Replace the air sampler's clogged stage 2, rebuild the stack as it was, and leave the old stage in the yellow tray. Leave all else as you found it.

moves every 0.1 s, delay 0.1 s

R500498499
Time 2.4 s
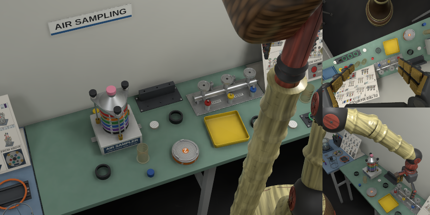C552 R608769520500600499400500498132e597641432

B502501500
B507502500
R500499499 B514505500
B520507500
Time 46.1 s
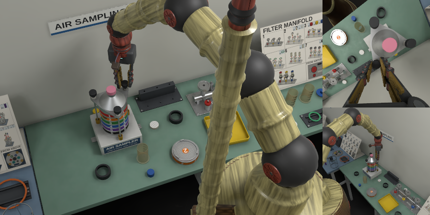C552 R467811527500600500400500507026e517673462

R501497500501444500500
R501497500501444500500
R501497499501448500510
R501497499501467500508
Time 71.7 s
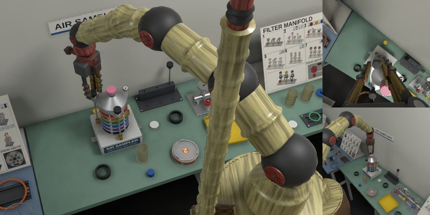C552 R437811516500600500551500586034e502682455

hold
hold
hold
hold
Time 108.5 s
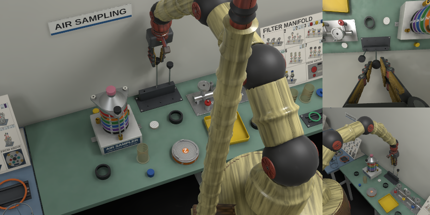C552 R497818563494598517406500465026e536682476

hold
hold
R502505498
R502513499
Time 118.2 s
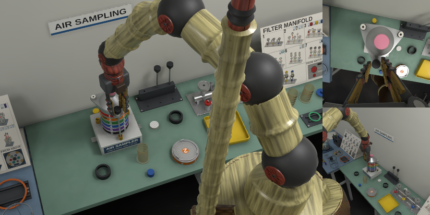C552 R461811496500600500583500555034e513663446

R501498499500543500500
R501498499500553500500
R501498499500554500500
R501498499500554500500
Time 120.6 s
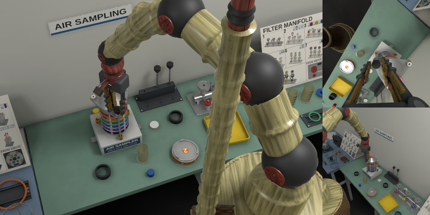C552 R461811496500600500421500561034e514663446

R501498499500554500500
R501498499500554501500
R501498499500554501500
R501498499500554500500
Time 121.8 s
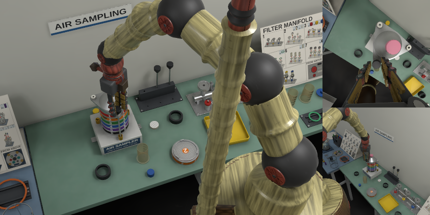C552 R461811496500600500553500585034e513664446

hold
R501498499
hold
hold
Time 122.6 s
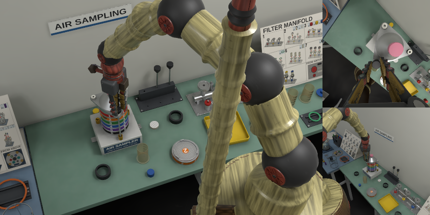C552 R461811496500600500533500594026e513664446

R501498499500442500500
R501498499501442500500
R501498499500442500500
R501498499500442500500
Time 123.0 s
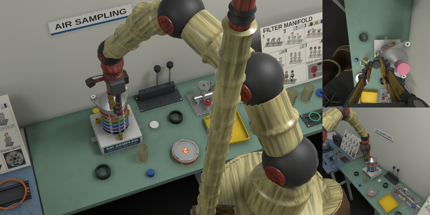C552 R461811496500600500453500588026e513664446

R501498499501442501500
R501498499500442501500
R501498499500442500500
R501498499501442500500
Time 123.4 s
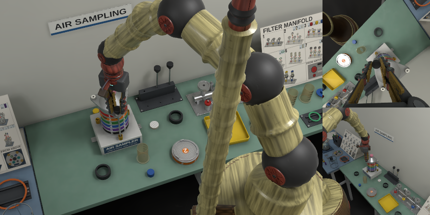C552 R461811496500600500403500524026e513664446

R501498498501442500500
R501498498500442500500
R501498498500442500500
R501498498500442500500
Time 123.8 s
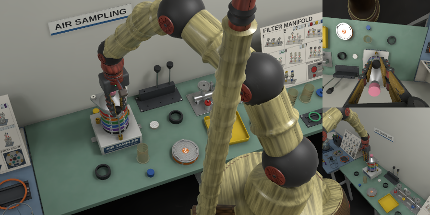C552 R461811496500600500417500444026e513664446

R501498498500442500500
R501497498500443500500
R501497498500443500500
R501497498500442500500
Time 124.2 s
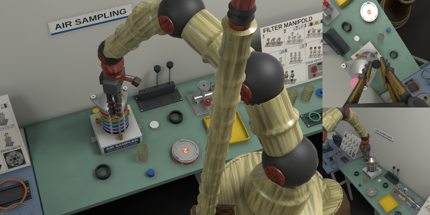C552 R461811496500600500485500401026e514664446

R501497498501442500500
R501497498501442500500
R501497499501442500500
R501497499501442500500
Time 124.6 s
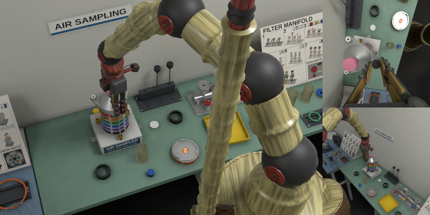C552 R461811496500600500571500430026e514664446

R501497499501442500500
R501497499501442500500
R501497499500442500500
R501497499500442500500
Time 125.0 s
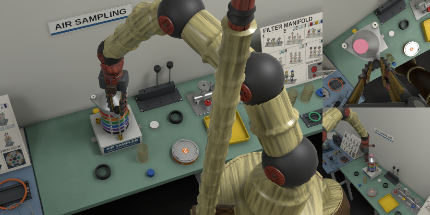C552 R461811496500600500600500495026e513664446

R501497499500446501500
R501497499500465501500
R501497499501486500500
hold
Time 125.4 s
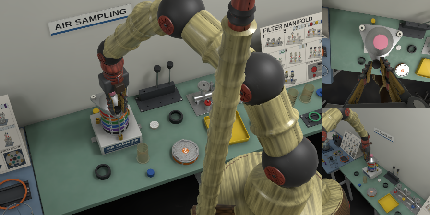C552 R461811496500600500584500554026e513664446

hold
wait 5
R501497499500500501510
R501497499500500501508
hold
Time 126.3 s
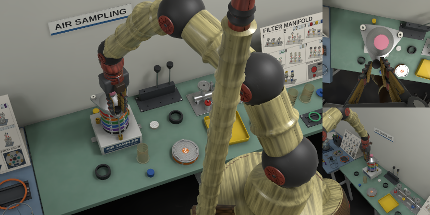C552 R461811496500600500584500554026e514664446

hold
hold
R501497499500500500500
hold
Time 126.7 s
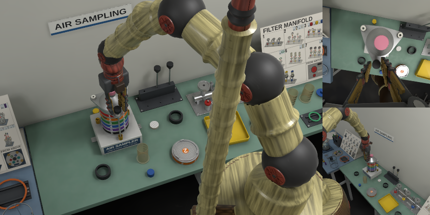C552 R461810496500600500584500554034e514663446

hold
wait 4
R502499498
hold
hold
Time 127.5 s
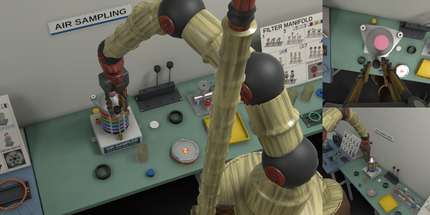C552 R461811496500600500584500554034e514663446

hold
R501498499500523500500
R501498499500546500500
R501498499500557500500
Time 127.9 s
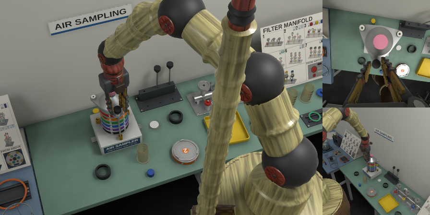C552 R461811496500600500590500545034e514663446

R501498499500558500500
R501498499500558500500
R501498499500558500500
R501498499500558501500
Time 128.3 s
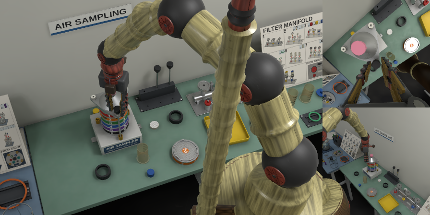C552 R461811496500600500593500464034e514664446

R501498499500558501500
R502498499500558500500
R502498499500558500500
R501498499500558500500
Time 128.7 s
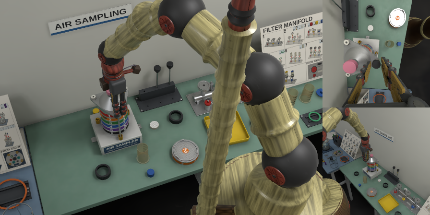C552 R461811496500600500526500403034e514663446

R501498498499558500500
R501498498499558500500
R501498499500558501500
R501498499500557500500
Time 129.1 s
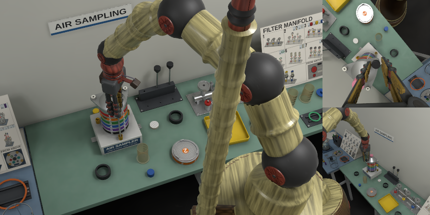C552 R461811496500600500455500411034e514664446

R502498499500557500500
R501498499500558500500
R501498499500558501500
R501498499500558501500
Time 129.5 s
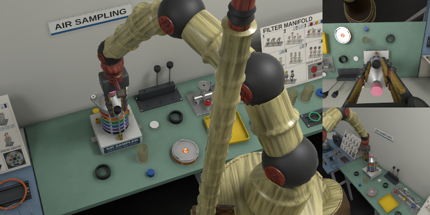C552 R461811496500600500404500473034e514664446

R502498499500558500500
R501498498500558500500
R501498498500558500500
R501498499500558501500
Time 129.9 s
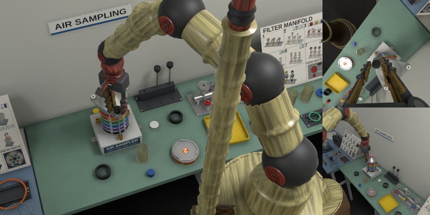C552 R461811496500600500415500553034e514664446

R501498499500558501500
R502498499499558500500
R502498499499557500500
R501498499500557500500
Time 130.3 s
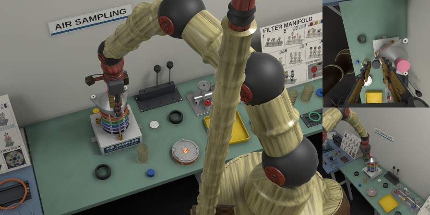C552 R461811496500600500483500599034e514664446

R501498499501554500500
R501498498500535500500
R501498498500514501500
R501498499
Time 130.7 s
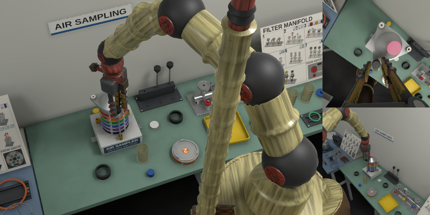C552 R461811496500600500551500586034e514664446

R501498499500500500484
R501498499
R501498499
hold
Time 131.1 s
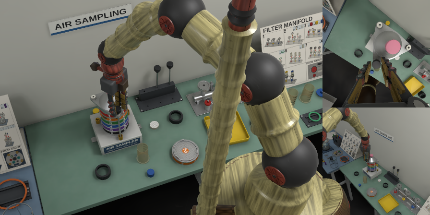C552 R461811496500600500553500585034e514664446

hold
hold
hold
hold
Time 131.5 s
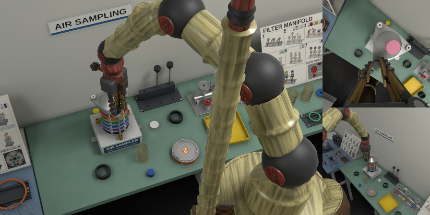C552 R461811496500600500553500585027e514664446

hold
hold
R501498499501496500500
R501498499501477500500
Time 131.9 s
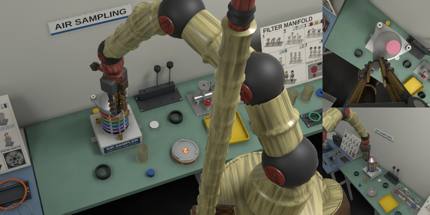C552 R461811496500600500552500585026e514664446

R501498499500456500500
R501498499501444500500
R501498499501442500490
R501498499501442500500
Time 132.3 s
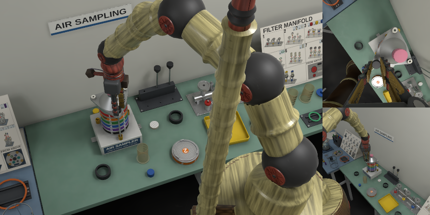C552 R461811496500600500503500600026e514664446

R501498499501442500500
R501498499501442500500
R501498499501442500500
R501498499501442500500
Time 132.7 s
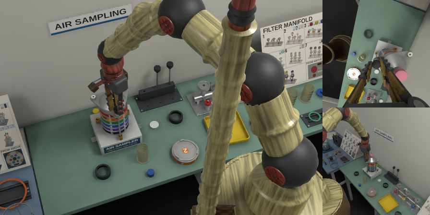C552 R461811496500600500428500569026e514664446

R501497499501442500500
R501497499500442500500
R501497499500442500500
R501497499500442500500
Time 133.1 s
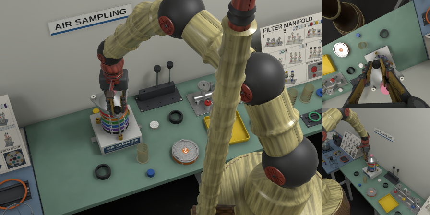C552 R461811496500600500400500493026e514664446

R501497499500442500500
R501497499500442500500
R501497499500442500500
R501497498501442500500
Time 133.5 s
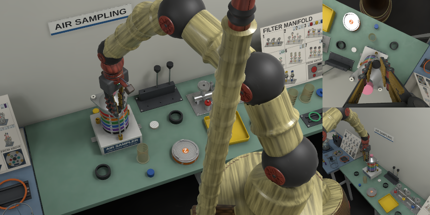C552 R461811496500600500438500421026e514664446

R501497498501442500500
R501497498500442500500
R501497498500442500500
R501497498501442500500
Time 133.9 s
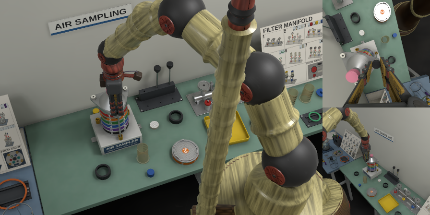C552 R461811496500600500517500401026e514663446

R501497498501442500500
R501497498500443500500
R501497498500443500500
R501497498501442500500
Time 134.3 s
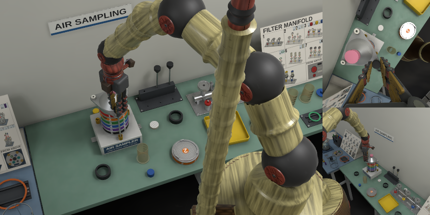C552 R461811496500600500584500446026e514664446

R501497498501442500500
R501497499500442500500
R501497499500446500510
R501497499500465500508
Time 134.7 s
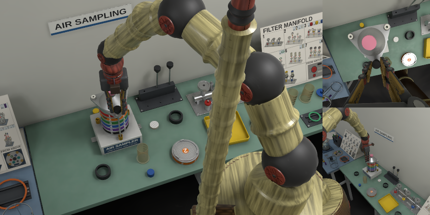C552 R461811496500600500597500526026e514664446

R501497499500486500500
Re494499506
hold
hold
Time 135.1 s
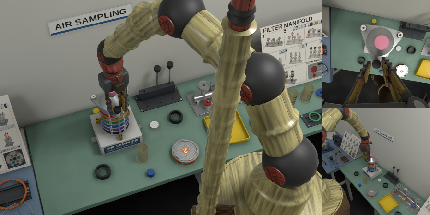C552 R461810496500600500584500555036e513663446

hold
hold
R502498498
hold
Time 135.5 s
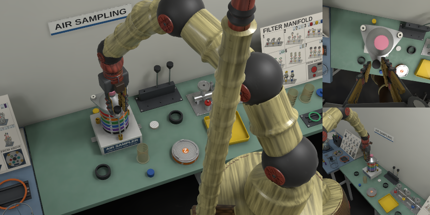C552 R461810496500600500584500554034e513663446

hold
R501499499500523501500
R501499499500546501500
R502498499500557500500
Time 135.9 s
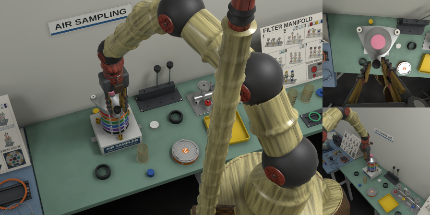C552 R461811496500600500594500535034e513663446

R501497499500558500500
R501498499500558500500
R501498498500558500500
R501498498500558500500
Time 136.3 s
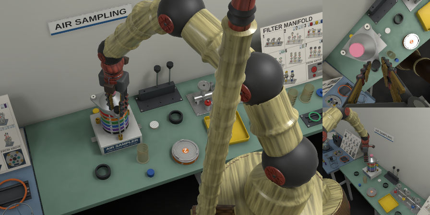C552 R461811496500600500589500455034e513663446

R501498499500558500500
R502498499500557501500
R502498499500557501500
R501498499499558500500
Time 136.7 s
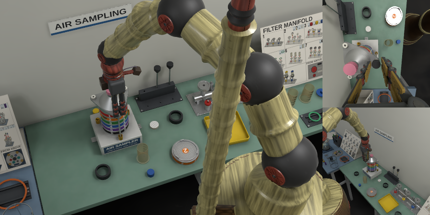C552 R461811496500600500517500401034e514663446

R501498499499558500500
R501498499500558500500
R501498499500558500500
R501498499500558500500
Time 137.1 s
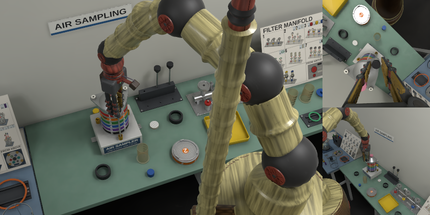C552 R461811496500600500447500415034e513663446

R501498499500558501500
R501498499500558501500
R501498499500558500500
R501498499500557500500
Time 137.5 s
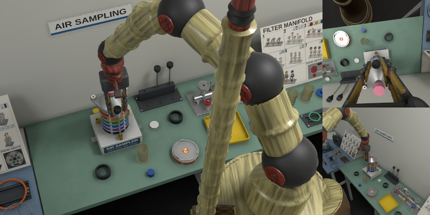C552 R461811496500600500401500483034e514663446

R501498498500557500500
R502498499500558501500
R502498499500558501500
R501498499500558500500
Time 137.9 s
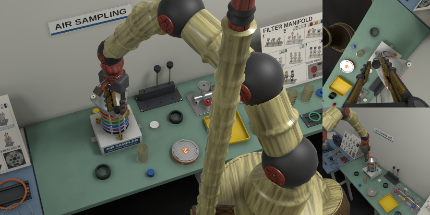C552 R461811496500600500421500561034e513663446

R501498498499558500500
R501498499500558501500
R501498499500558501500
R501498499500557500500
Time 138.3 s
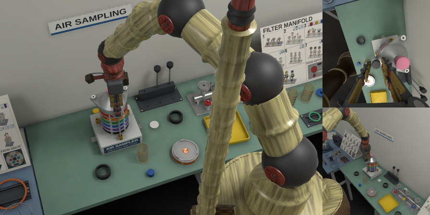C552 R461811496500600500492500600034e514663446

R501498499500554500500
R501498499500535500500
hold
hold
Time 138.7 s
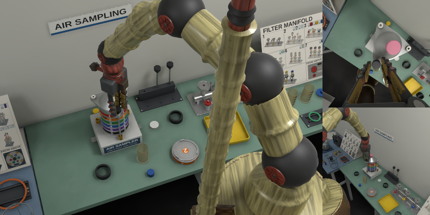C552 R461811496500600500552500586034e513663446

R501498499500500500484
hold
hold
hold
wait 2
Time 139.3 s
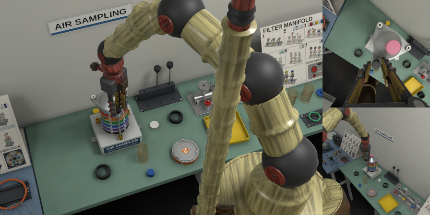C552 R461811496500600500552500585031e513663446

hold
hold
hold
hold
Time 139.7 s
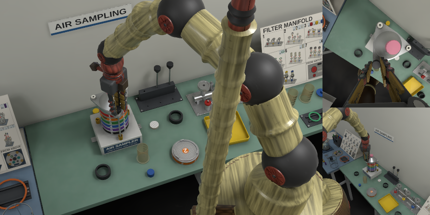C552 R461811496500600500552500585026e513663446

R501498499500496500500
R501498499501477500500
R501498499501455500500
R501498499500444500500
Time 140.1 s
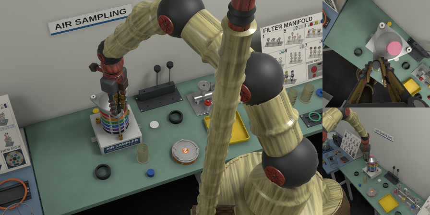C552 R461811496500600500541500591026e513663446

R501498499500442500500
R501498499501442500500
R501498499501442500500
R501498499500442500500
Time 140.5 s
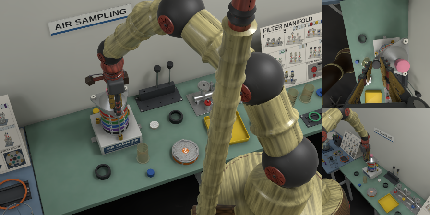C552 R461811496500600500461500592026e513663446

R501498499500442500500
R501498499501442500500
R501498499501442500500
R501498499500442500500
